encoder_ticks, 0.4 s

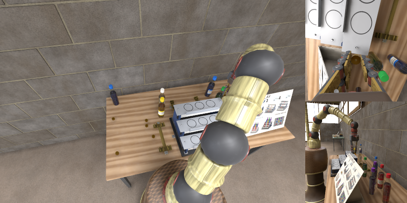R joints 63 26 25 71 0 58 -147, 341 -605 1017, 0 -1 -100, 99 -10 0, 22. Torso joints 233. Base. Camera 42 145 1720, 55 -31 -77, -50 -87 0
2763,2343,2327,2852,2048,2710,377,22,233,0,0,2048

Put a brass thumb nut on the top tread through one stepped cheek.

2750,2321,2351,2890,2050,2676,161,12,233,0,0,2048
